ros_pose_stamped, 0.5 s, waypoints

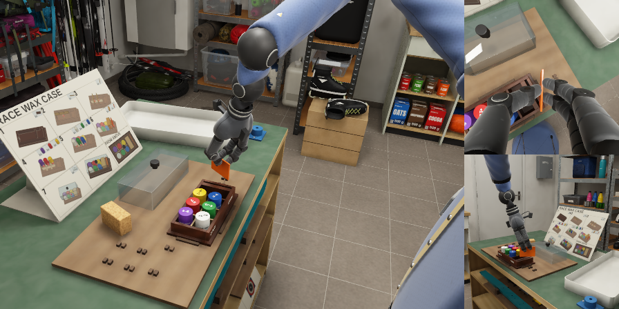R 717 -151 123, 33 -11 -94, -23 -97 3, 0, tips 0 -11 176, 15 10 178, -15 10 178. Camera 146 590 687, 51 -70 -51, -79 -61 6
pose: {position: {x: 0.7175, y: -0.1511, z: 0.1229}, orientation: {x: 0.978, y: -0.111, z: 0.174, w: 0.034}}
gripper: {position: 0.0000}
thumb: {thumb_x: 0.0000, thumb_y: -0.0107, thumb_z: 0.1760}
index: {index_x: 0.0152, index_y: 0.0104, index_z: 0.1778}
middle: {middle_x: -0.0152, middle_y: 0.0105, middle_z: 0.1778}

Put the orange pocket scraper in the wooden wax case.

pose: {position: {x: 0.7101, y: -0.1366, z: 0.1228}, orientation: {x: 0.982, y: 0.061, z: 0.176, w: 0.008}}
gripper: {position: 0.0004}
thumb: {thumb_x: 0.0000, thumb_y: 0.0025, thumb_z: 0.1702}
index: {index_x: 0.0152, index_y: 0.0001, index_z: 0.1736}
middle: {middle_x: -0.0152, middle_y: 0.0002, middle_z: 0.1735}
